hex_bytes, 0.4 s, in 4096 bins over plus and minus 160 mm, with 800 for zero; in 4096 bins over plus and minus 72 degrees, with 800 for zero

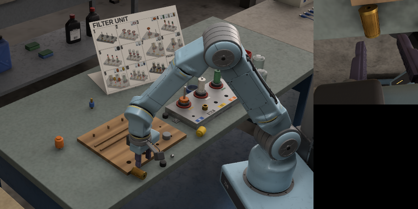R -19 998 1190, -1 100 0, 60 0 80, 41. Base. Camera 1918, 2 55 84, 100 -4 0

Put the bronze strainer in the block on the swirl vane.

7EB7B585E8008008006F6800800800
